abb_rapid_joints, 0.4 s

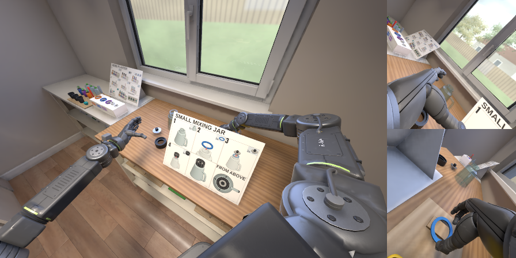R joints 70 72 -100 73 126 -32 -53, 518 -463 849, -1 0 -100, 87 49 -1, 53, tips 15 2 105, 16 80 106, 3 55 99, -9 34 55, -18 33 50. L joints 57 25 -69 78 141 -9 7, 619 -65 1041, -6 -100 -7, -100 6 0, 81, tips 13 31 89, 18 -110 90, 4 -111 91, -10 -111 88, -25 -104 72. Torso joints 756. Base. Head -29 43. Camera 127 -43 1432, 64 -36 -68, -49 -87 0
T_ROB_R: MoveAbsJ [70.2,71.9,-100.1,72.6,126.1,-31.7,-53.1], vmax, fine, tool0;
T_ROB_R: g_MoveTo 52.6;
T_ROB_R: Set_thumb [14.6,2.5,104.8];
T_ROB_R: Set_index [15.7,80.1,105.8];
T_ROB_R: Set_middle [3.4,55.3,98.9];
T_ROB_R: Set_ring [-8.6,33.6,55.3];
T_ROB_R: Set_little [-18.1,32.8,49.8];
T_ROB_L: MoveAbsJ [56.7,25.4,-69.5,78.3,140.5,-8.7,6.6], vmax, fine, tool0;
T_ROB_L: g_MoveTo 80.6;
T_ROB_L: Set_thumb [12.6,30.8,89.0];
T_ROB_L: Set_index [18.0,-109.7,89.8];
T_ROB_L: Set_middle [3.9,-110.7,90.5];
T_ROB_L: Set_ring [-10.4,-110.7,87.5];
T_ROB_L: Set_little [-25.5,-103.6,71.8];
Set_torso [756.1];
Set_base [0.0,0.0,0.0];
Set_head [-29.4,42.5];

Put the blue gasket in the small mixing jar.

T_ROB_R: g_MoveTo 80.6;
T_ROB_R: Set_thumb [12.9,-9.9,102.6];
T_ROB_R: Set_index [19.5,88.8,104.1];
T_ROB_R: Set_middle [5.8,89.7,105.2];
T_ROB_R: Set_ring [-8.6,33.5,55.4];
T_ROB_R: Set_little [-18.0,32.5,49.6];
T_ROB_L: g_MoveTo 80.1;
T_ROB_L: Set_thumb [11.8,31.4,89.1];
T_ROB_L: Set_index [18.0,-109.6,90.0];
T_ROB_L: Set_middle [3.9,-110.8,90.5];
T_ROB_L: Set_ring [-10.3,-110.6,87.4];
T_ROB_L: Set_little [-26.2,-105.2,69.2];
Set_base [0.1,0.1,0.0];
Set_head [-29.2,42.5];
